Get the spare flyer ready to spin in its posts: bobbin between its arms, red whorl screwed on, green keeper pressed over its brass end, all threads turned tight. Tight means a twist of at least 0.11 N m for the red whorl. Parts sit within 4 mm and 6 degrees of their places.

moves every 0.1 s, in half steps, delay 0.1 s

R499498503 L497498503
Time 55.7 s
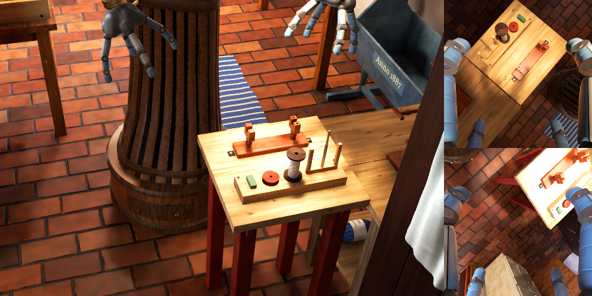C541 R448746622537592486535472410196t500390679i609500679m500609679r391500679e399719727 L582736640476589462406469485195t500610679i610500679m500390679r390500679e577699765

B500500496
L499498503 B500500485
B500500470
B500500457
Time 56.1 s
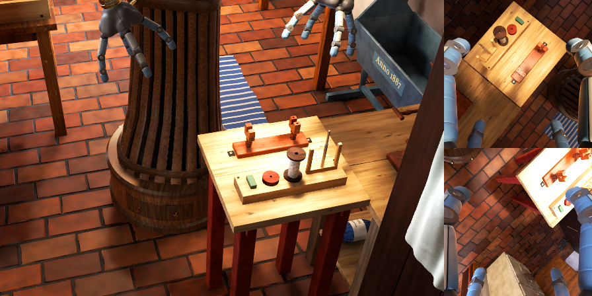C541 R442746622536592484530472409196t500390679i609500679m500609679r391500679e398719729 L577736634474589463406468489195t500610679i610500679m500390679r390500679e577699759

B500500446
B500500437
B500500431
B500500429
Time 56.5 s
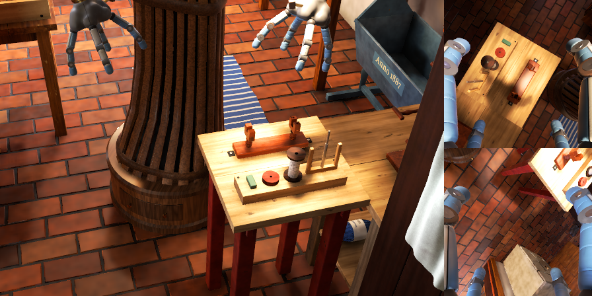C541 R419746626533592479516472405196t500390679i609500679m500609679r391500679e393719737 L554736617469589468405468504195t500610679i610500679m500390679r390500679e575699744

B500500430
B500500434
B500500441
B500500452
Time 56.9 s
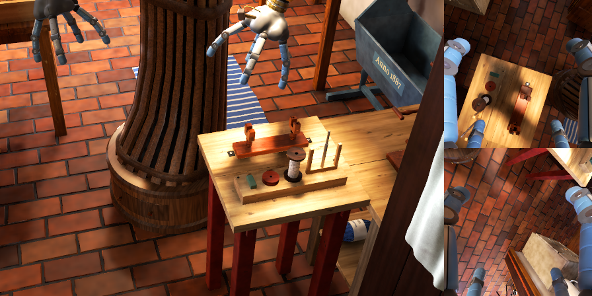C541 R389746639528592472494472404196t500390679i609500679m500609679r391500679e389719754 L518736599463590476409469526195t500610679i610500679m500390679r390500679e566699714

B500500465
B500500479
hold
hold
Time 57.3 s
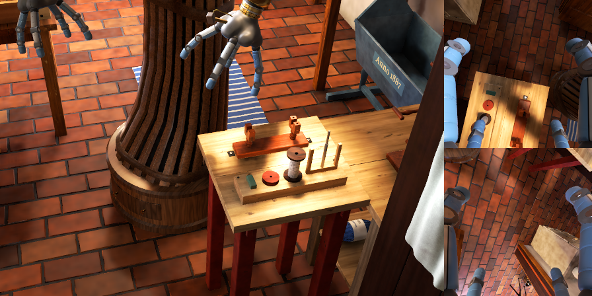C541 R380746644526592470487472405196t500390679i609500679m500609679r391500679e388719759 L505736595461590479411469532195t500610679i610500679m500390679r390500679e562699707

L510502502502494499500t500499500i499500500m500501500r501500500 B500500500
L520506500504486498500t500493500i493500500m500507500r507500500
L532512499507478495500t500488500i488500500m500512500r512500500
L545518499508470494500t500489500i488500500m500511500r511500500
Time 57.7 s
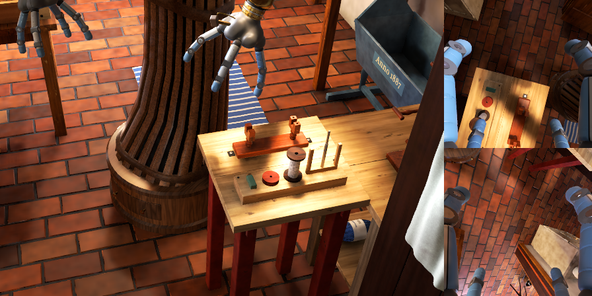C541 R380746644526592470487472405196t500390679i609500679m500609679r391500679e388719759 L510738594465591478407469522185t500603679i602500679m500398679r398500679e561699707

L553520497510466494500t500492500i489500500m500511500r511500500
L557520496510464494500t500495500i489500500m500511500r511500500
L557522496510462492500t500495500i489500500m500511500r511500500
L557522496508462492500t500494500i489500500m500511500r511500500
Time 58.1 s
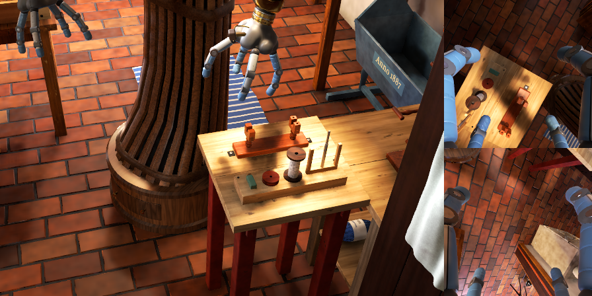C541 R380746644526592470487472405196t500390679i609500679m500609679r391500679e388719759 L521742593473594477404472498164t500594679i590500679m500410679r410500679e560700708

L557522496506462493500t500493500i489500500m500511500r511500500
L555520496506462493500t500492500i489500500m500511500r511500500e494504500
L555520496506462493500t500491500i488500500m500511500r512500500
L557522496503462492500t500491500i488500500m500512500r512500500
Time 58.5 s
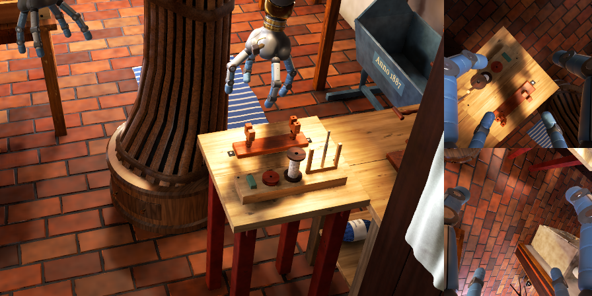C541 R380746644526592470487472405196t500390679i609500679m500609679r391500679e388719759 L536748591486596476409478465139t500583679i575500679m500425679r425500679e557702709

L555522496501462493500t500491500i488500500m500512500r512500500
L557522496501462493500t500491500i488500500m500512500r512500500
L557522496501462493500t500491500i488500500m500512500r512500500
L555524496499462492500t500490500i488500500m500512500r512500500
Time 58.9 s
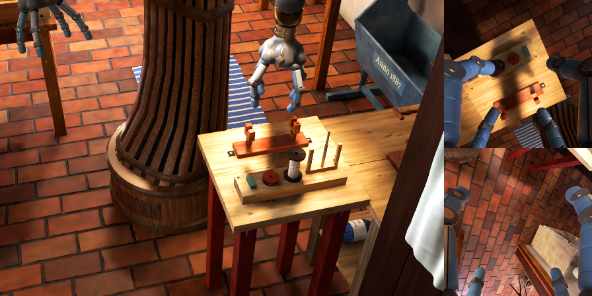C541 R380746644526592470487472405196t500390679i609500679m500609679r391500679e388719759 L549754589497597476423483439113t500572679i560500679m500439679r439500679e553705709

L552530495499462492500t500488500i488500500m500512500r512500500
L546540491497462493500t500488500i489500500m500512500r511500500e483510490
L538556486497466493500t500488500i494500500m500506500r506500500
L526564485498472494500t500487500i496500500m500504500r504500500
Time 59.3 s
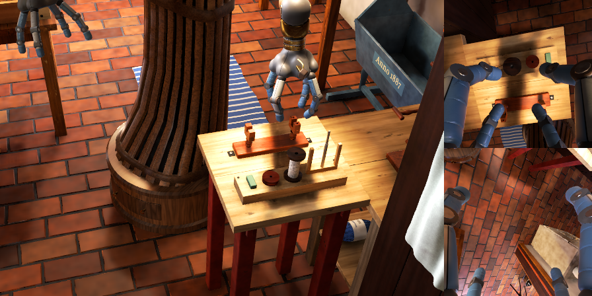C541 R380746644526592470487472405196t500390679i609500679m500609679r391500679e388719759 L560763587508597476442485420085t500557679i548500679m500452679r452500679e549708707

L512556488497480497500t500497499i495500499m500505499r505500499
L506538493497488497500t500490497i483500495m500517495r517500495
L502518499498494496500t500495500i500500499m500501500r501500500
Lt500493499i494500498m500507498r507500498
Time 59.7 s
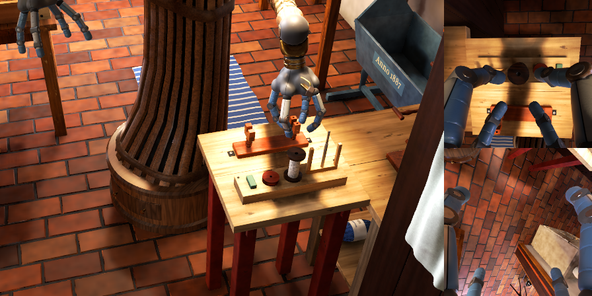C541 R380746644526592470487472405196t500390679i609500679m500609679r391500679e388719759 L562773584512596476451485414066t500547678i538500677m500462677r462500677e545710706

Lt500500501i508500502m500492502r492500502
Li506500502
hold
hold
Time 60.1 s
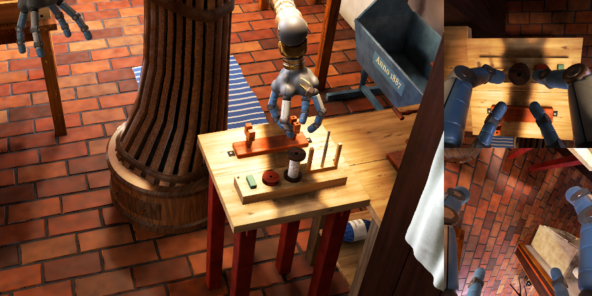C541 R380746644526592470487472405196t500390679i609500679m500609679r391500679e388719759 L563773584513596476451485414070t500545678i545500679m500456678r456500678e544710705

L497496503
hold
hold
hold
L503506501503500503500
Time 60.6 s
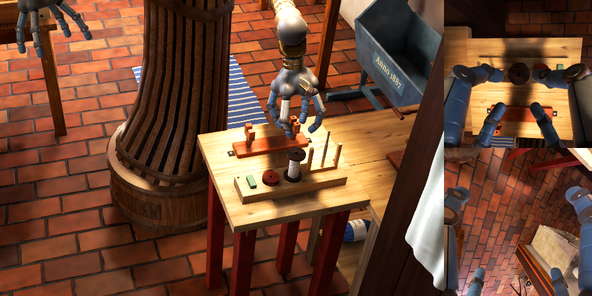C541 R380746644526592470487472405196t500390679i609500679m500609679r391500679e388719759 L562772584513596476451485414071t500546678i546500679m500455679r455500678e544710706

L505516496509500505500
L507528491516500508500
L507538486521500513500
L511542485522500512500
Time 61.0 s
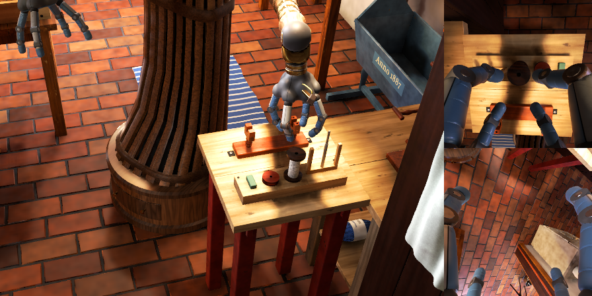C541 R380746644526592470487472405196t500390679i609500679m500609679r391500679e388719759 L563778583508599485452491413071t500546678i546500679m500455679r455500678e550706696

L510540487520500511500
L505538491515500509500
L501538497509500505500
L501534502
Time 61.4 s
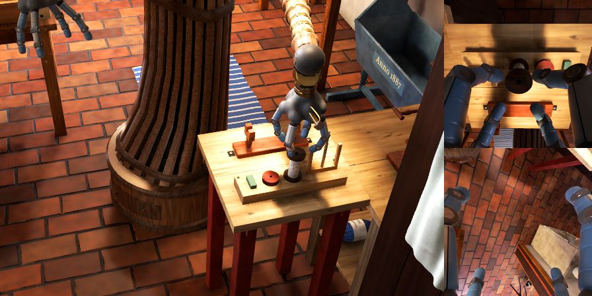C541 R380746644526592470487472405196t500390679i609500679m500609679r391500679e388719760 L565787580501600499452499412071t500546678i546500679m500455679r455500678e553701685

L500532504
L500526504
L499518503
L501508502
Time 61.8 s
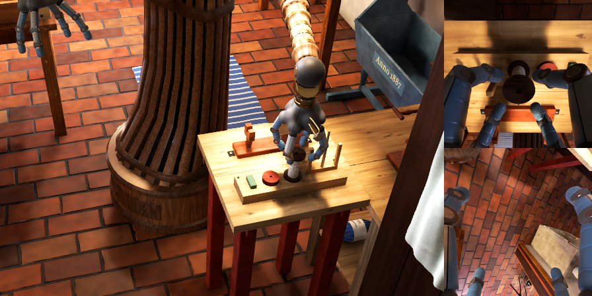C541 R380746644526592470487472405196t500390679i609500679m500609679r391500679e388719760 L565795580500600500452500412071t500546678i546500679m500455679r455500678e552701681

hold
hold
hold
Lt500498500i497500500m500502500r502500500
Lt500496500i495500500m500504500r504500500
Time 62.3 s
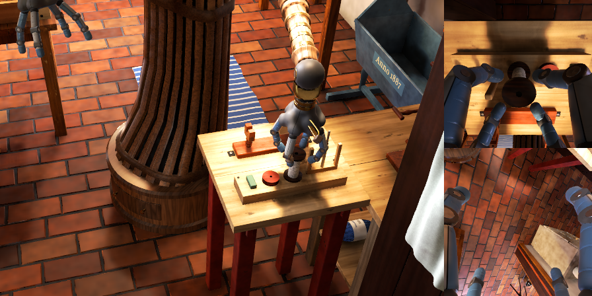C541 R380746644526592470487472405196t500390679i609500679m500609679r391500679e388719760 L565796580500600500452500412071t500546678i546500679m500455679r455500679e552701681

L499498503
Lt500496500i495500500m500504500r504500500
Lt500496500i495500500m500504500r504500500
Lt500496500i495500500m500504500r504500500
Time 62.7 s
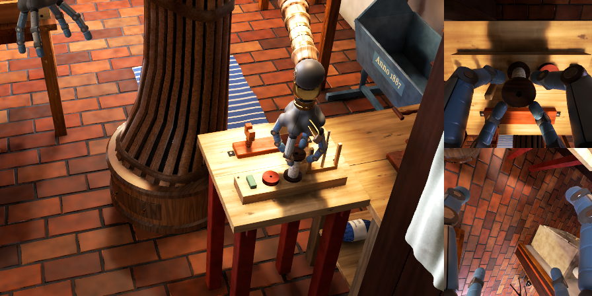C541 R380746644526592470487472405196t500390679i609500679m500609679r391500679e388719760 L565796580500600500452500412062t500541678i540500679m500459679r459500679e552701681

Lt500496500i495500500m500504500r504500500
Lt500496500i495500500m500504500r504500500
Lt500501500i498500500m500504500r504500500
Li500500499m500504500r499500500
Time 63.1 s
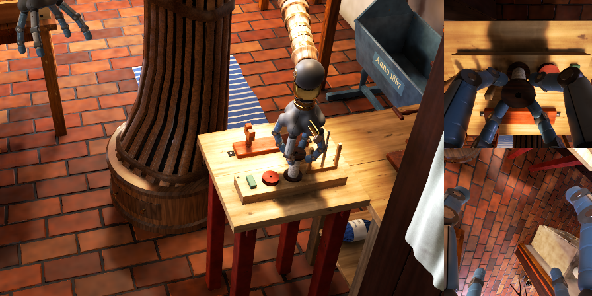C541 R380746644526592470487472405196t500390679i609500679m500609679r391500679e388719760 L565796580500600500452500412054t500537679i536500679m500463679r463500679e552701681

Lt500494498i491500496m500507497r507500497
Lt500488495i482500492m500514493r516500493
L499494503t500483494i476500490m500521490r523500490
L499480503i478500490
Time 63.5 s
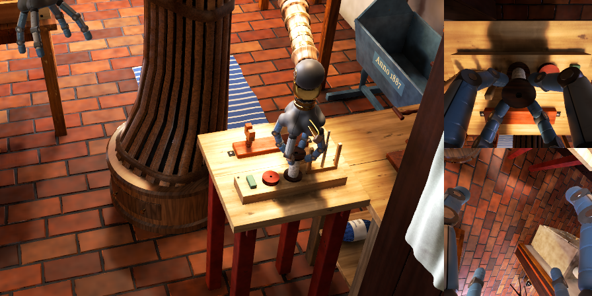C541 R380746644526592470487472405196t500390679i609500679m500609679r391500679e388719760 L565796580500600500452500412051t500537678i535500678m500466678r464500678e552701681

L500460504t500485494m500520491
L500434504
L499414503
L501402502501500502500
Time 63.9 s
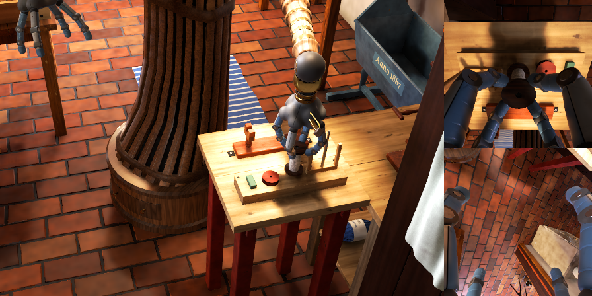C541 R380746644526592470487472405196t500390679i609500679m500609679r391500679e388719760 L565788580501600500452500412050t500536679i534500678m500466678r464500678e554700684

L503396503
L511396506
L524402510
L541410515
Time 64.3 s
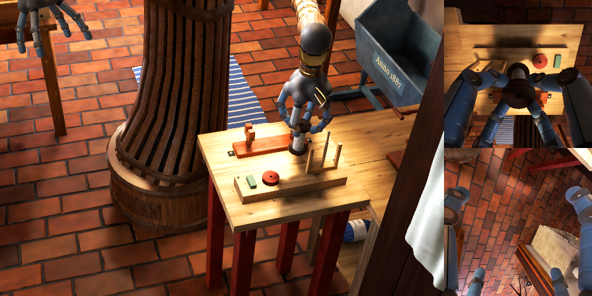C541 R380746644526592470487472405196t500390679i609500679m500609679r391500679e388719760 L566763581500600499452500412050t500536679i534500678m500466678r464500678e560696686

L553422519
L566448522
L571474524
L561494520
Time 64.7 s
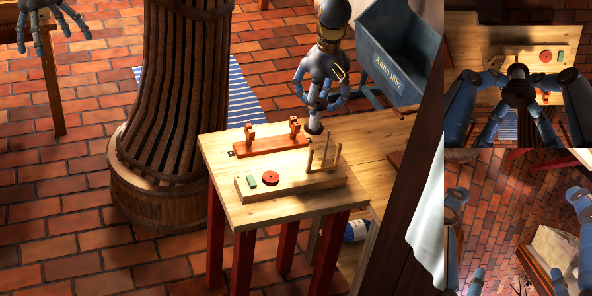C541 R380746644526592470487472405196t500390679i609500679m500609679r391500679e388719760 L579750585500600500452500412050t500536679i534500678m500466678r464500678e567691688

L546504516
L526510511
L507512506
hold
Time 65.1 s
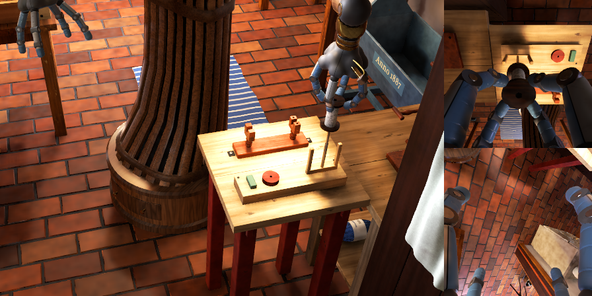C541 R380746644526592470487472405196t500390679i609500679m500609679r391500679e388719759 L588751587499600500452500412050t500536679i534500678m500466678r464500678e569690689

L499500503
hold
L500498504t500485493m501519491r521499490
hold
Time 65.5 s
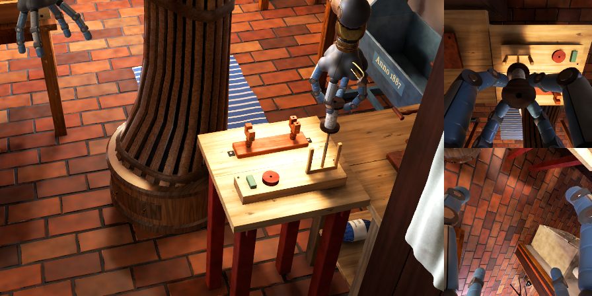C541 R380746644526592470487472405196t500390679i609500679m500609679r391500679e388719760 L588752587500600500452500412050t500536679i534500678m500466678r464500678e569690689

hold
L500506500
L499514498
L500520500
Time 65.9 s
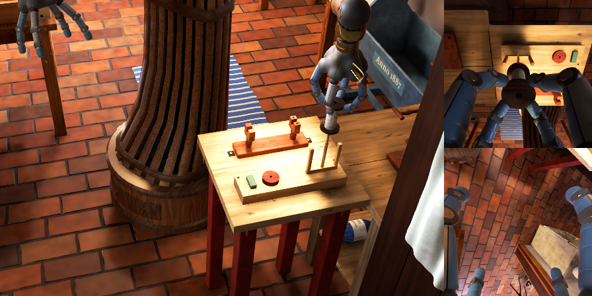C541 R380746644526592470487472405196t500390679i609500679m500609679r391500679e388719760 L588754586500600500452500412050t500535678i534500678m500466678r464499678e568690689

L501526502
L500536504
L497542503
L499536503
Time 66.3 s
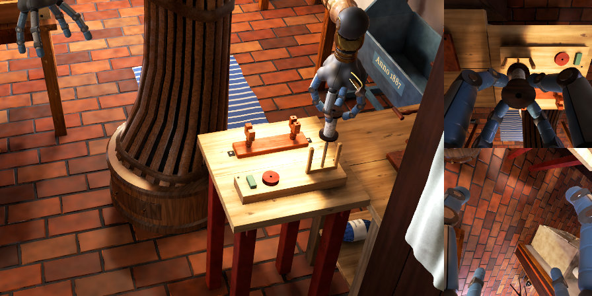C541 R380746644526592470487472405196t500390679i609500679m500609679r391500679e388719760 L588762586500600500452500412050t500535678i534500678m500466678r464499678e566692689

L501528502
L500522504
L500518504
L500508504
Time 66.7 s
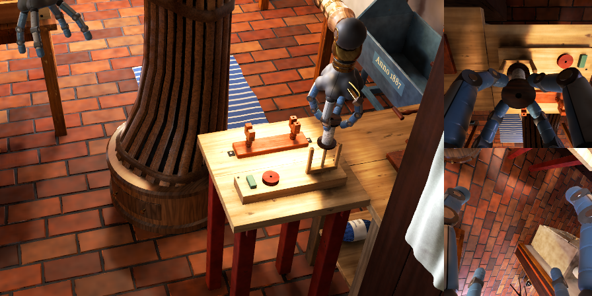C541 R380746644526592470487472405196t500390679i609500679m500609679r391500679e388719760 L588768586500600500452500412050t500535678i534500678m500466678r464499678e565693688

hold
Li478499490m499519492r521500491
hold
L499500503
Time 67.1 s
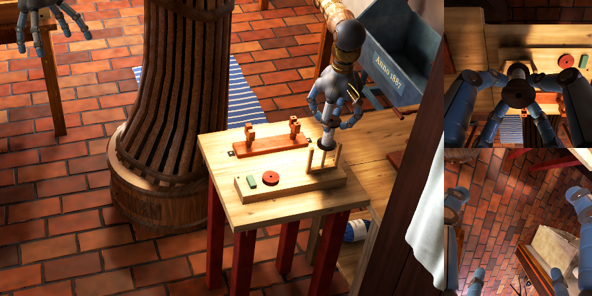C541 R380746644526592470487472405196t500390679i609500679m500609679r391500679e388719760 L588769586500600500452500412050t500535678i534499678m500465678r464499678e565693688

L499512503
L499528503
L499544503
L499554503
